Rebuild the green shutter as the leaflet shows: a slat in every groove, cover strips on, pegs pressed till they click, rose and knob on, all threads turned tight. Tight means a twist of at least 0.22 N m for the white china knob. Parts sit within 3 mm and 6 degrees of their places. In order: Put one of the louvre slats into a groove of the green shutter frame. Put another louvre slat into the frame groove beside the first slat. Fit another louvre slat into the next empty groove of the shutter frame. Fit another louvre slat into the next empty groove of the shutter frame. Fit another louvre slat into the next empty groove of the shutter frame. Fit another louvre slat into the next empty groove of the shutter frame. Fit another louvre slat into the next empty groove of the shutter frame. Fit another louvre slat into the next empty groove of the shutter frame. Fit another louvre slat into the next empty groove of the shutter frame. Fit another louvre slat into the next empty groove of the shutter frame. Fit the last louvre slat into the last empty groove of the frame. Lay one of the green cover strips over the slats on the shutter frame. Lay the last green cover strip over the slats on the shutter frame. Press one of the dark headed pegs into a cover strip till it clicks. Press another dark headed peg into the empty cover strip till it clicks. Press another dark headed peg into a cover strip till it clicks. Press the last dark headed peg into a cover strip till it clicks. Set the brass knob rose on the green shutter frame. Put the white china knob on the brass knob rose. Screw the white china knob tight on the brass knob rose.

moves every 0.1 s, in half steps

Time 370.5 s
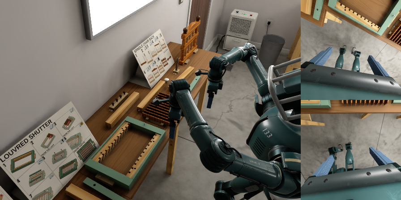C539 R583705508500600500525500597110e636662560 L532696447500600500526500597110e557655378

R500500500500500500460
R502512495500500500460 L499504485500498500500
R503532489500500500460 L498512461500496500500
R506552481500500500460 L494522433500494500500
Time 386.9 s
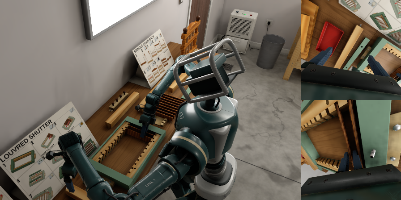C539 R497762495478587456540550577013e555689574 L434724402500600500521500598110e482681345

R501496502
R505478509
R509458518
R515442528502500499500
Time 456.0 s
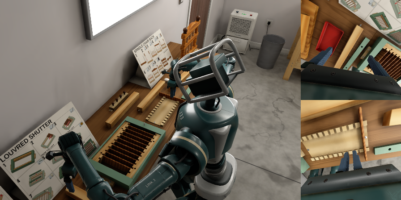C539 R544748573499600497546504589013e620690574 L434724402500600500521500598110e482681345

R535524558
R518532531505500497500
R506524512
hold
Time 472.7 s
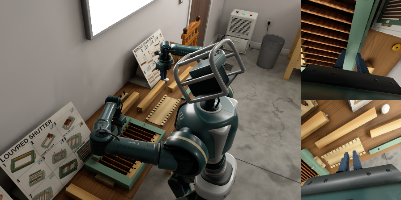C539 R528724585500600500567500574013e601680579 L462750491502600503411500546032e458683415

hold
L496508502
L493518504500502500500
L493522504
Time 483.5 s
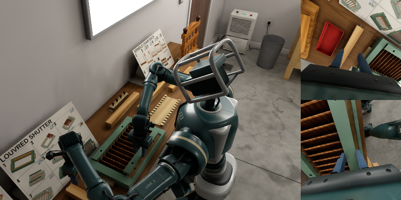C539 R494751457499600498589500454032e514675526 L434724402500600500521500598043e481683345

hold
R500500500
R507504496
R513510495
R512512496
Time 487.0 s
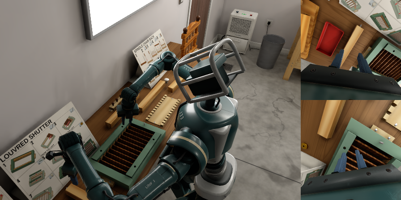C539 R473746508491599511596505528028e529673553 L434724402500600500521500598043e481683345

R460500588506462503500
R462500587506462503500
R463500589507462501500
R460500588507462501500
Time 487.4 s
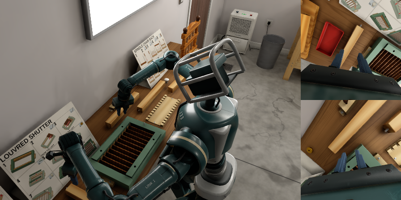C539 R465746527487598513584505554028e534675559 L434724402500600500521500598043e481683345

R460498588508462503500
R462498587508462503500
R462500587508462503500
R461500586506464503500
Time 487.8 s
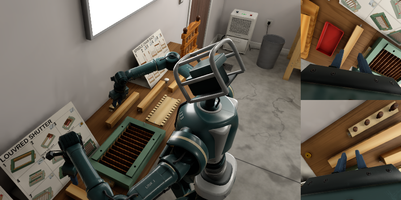C539 R456746546481597513566502575028e536678561 L434724402500600500521500598043e481683345

R464502582506466503500
R472510567505470502500
R480522544505480502500
R489522522503490501500
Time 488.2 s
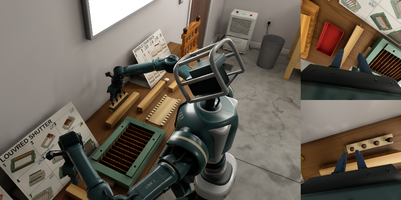C539 R450747560478597512549501587028e535683561 L434724402500600500521500598043e481683345

R495512507
hold
hold
hold
hold
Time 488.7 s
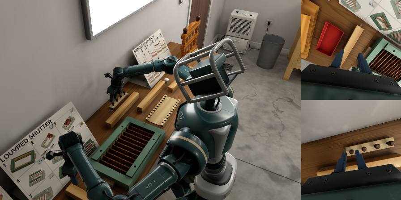C539 R449750562477597512547500588028e535684561 L434724402500600500521500598043e481683345

R501516502
R501530502502498499500
R501536502
R502532499
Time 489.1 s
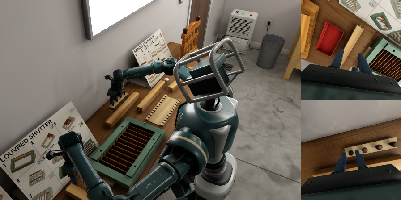C539 R449755562478597513546499589028e534686560 L434724402500600500521500598043e481683345

R502520499501500502500
hold
hold
hold
R500500500500500500472
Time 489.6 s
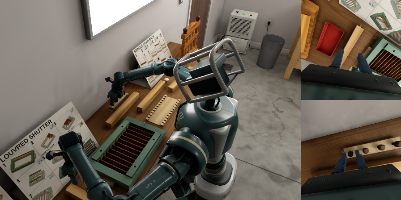C539 R449757562477596513546499589028e534688561 L434724402500600500521500598043e481683345

hold
hold
hold
hold
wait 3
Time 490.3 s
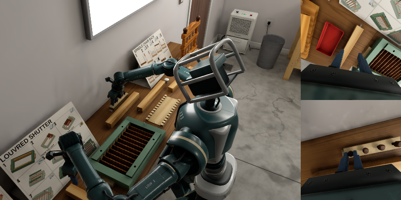C539 R449757562477596513546499589015e534688561 L434724402500600500521500598043e481683345

R500480500
R500458500
R500438500
R499432494e504458498
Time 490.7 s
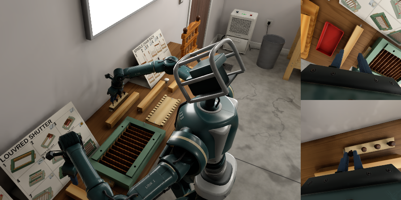C539 R449749562477596513546499589015e535684561 L434724402500600500521500598043e481683345

R497434468e498458492 Le501496497
R497446438
R494468415
R492490403
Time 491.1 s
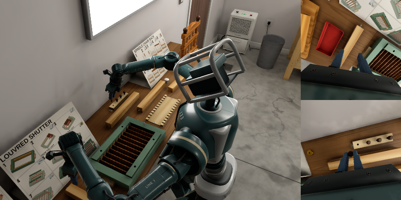C539 R448738550477596513546499589015e534676559 L434724402500600500521500598043e482683345

R492500398499500498500
R493502395
R494502397
R494500397
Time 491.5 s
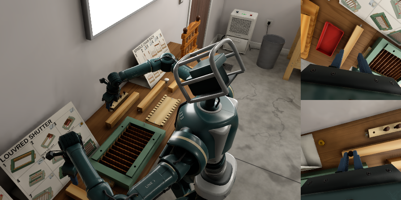C539 R447738528477597513546499589015e527675551 L434724402500600500521500598043e482683345

R494500397
R493500395
R494500397
R494500397
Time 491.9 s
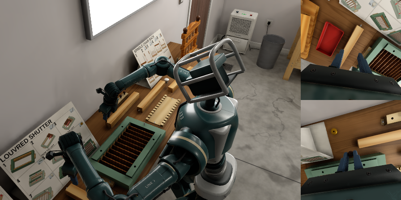C539 R446738508477597513546499589015e520674540 L434724402500600500521500598043e482683345

R492500398e470494434
R492502398
R494500397
R495502399
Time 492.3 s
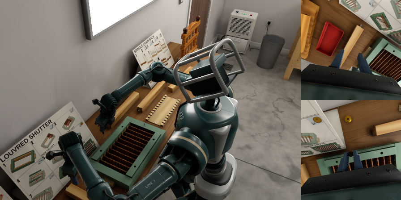C539 R445738483477597513546499589015e513674524 L434724402500600500521500598043e482683345

R493504404
R493508413
R496520441
R499530469
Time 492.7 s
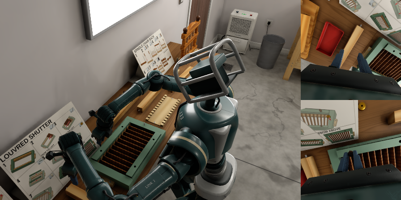C539 R444741465477597513546499589015e510677509 L434724402500600500521500598043e482683345

R500520491
R499506498
hold
hold
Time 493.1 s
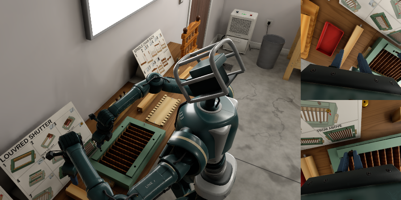C539 R444743463477596513546499589015e510678507 L434724402500600500521500598043e482683345

R501508502502500499500
R503516501
R503520501503500501500
R500520500
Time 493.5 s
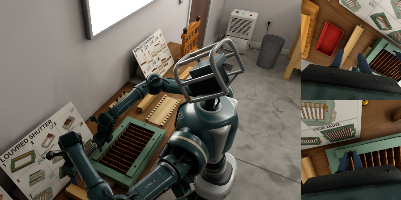C539 R444747464477596514546498589015e510680507 L434724402500600500521500598043e482683345

R500522500
R498526501
R498528501
R500528500
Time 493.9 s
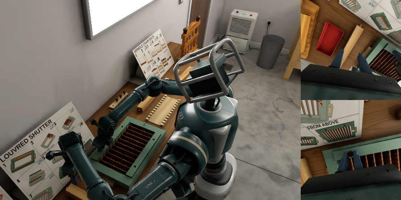C539 R444752464477596515546498589015e509683506 L434724402500600500521500598043e482683345

R500530500
R500532500
R500514500
R500502500
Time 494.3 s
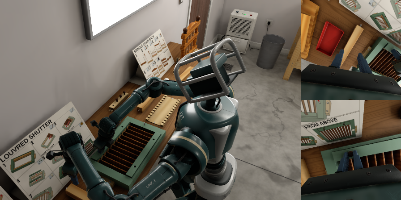C539 R444754463476596515547498589015e509684506 L434724402500600500521500598043e482683345

R500500500
hold
hold
hold
R500500500500500500513
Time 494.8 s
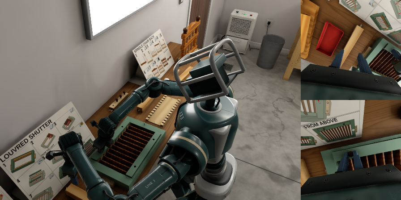C539 R444754463477596515546498589015e509684506 L434724402500600500521500598043e482683345

hold
hold
hold
R501496502
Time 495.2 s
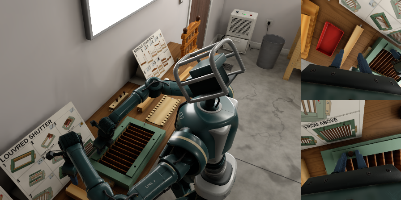C539 R444754463477596515546498589028e509684506 L434724402500600500521500598043e482683345

R502474504
R501454515
R505462549
R510480583499500498500
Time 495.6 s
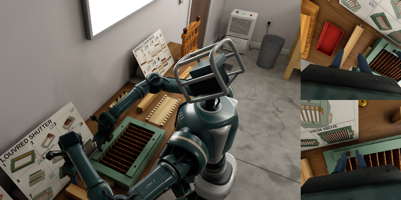C539 R445747468477596515546498589028e510679512 L434724402500600500521500598043e482683345

R511492603
R511498607
R512500604
R511500607500500500500
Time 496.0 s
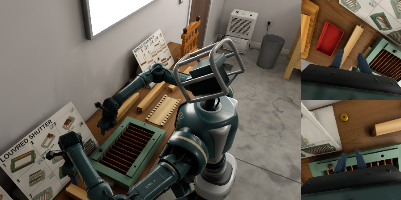C539 R447746491477596514546498589028e515677531 L434724402500600500521500598043e482683345

R511500607
R511500607
R511500607
R511500607e540498556
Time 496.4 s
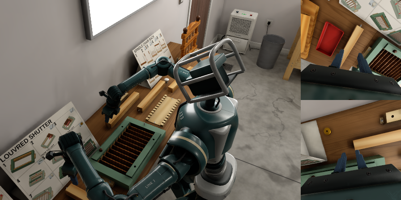C539 R449746515477596514546498589028e523677546 L434724402500600500521500598043e482683345

R513500606e543498552
R511498607500500500500e540502547
R511500607e540504542
R511500607
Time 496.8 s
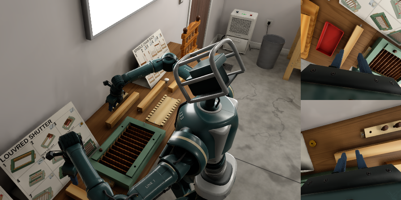C539 R451746539477596513546499589028e532677557 L434724402500600500521500598043e482683345

R513500606
R513500606
R511502603
R510504592498500501500
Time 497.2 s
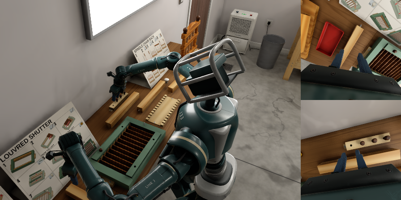C539 R453746562477596513546499589028e539679564 L434724402500600500521500598043e482683345

R507514569
R503524541
R502518517
R500506504
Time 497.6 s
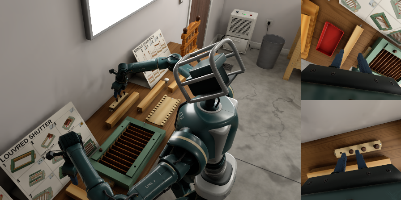C539 R454749572477597512546500589028e541683565 L434724402500600500521500598043e482683345

R500500500
hold
R500502500
R500510500
R500520500
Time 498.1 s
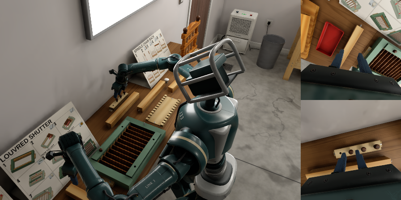C539 R454751572477597512546500589028e540683565 L434724402500600500521500598043e482683345

R499526498
R499526498
R500524500
R500522500
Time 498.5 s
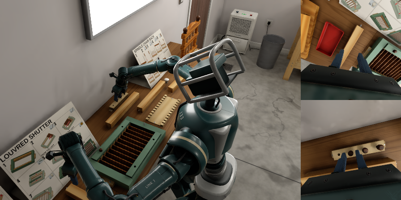C539 R454756572477597513546499589028e540686565 L434724402500600500521500598043e482683345

R500514500
hold
hold
R500500500500500500472
hold
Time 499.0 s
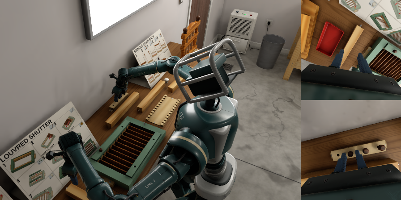C539 R454758572477596512546500589023e540687565 L434724402500600500521500598043e482683345

hold
hold
hold
hold
R499478498
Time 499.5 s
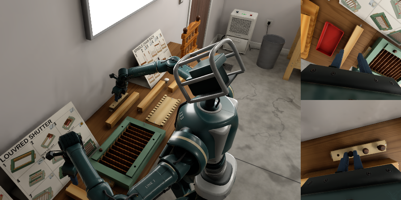C539 R454758572477596513546500589015e540687565 L434724402500600500521500598043e482683345

R499456498
R500436500
R503430494
R510434468
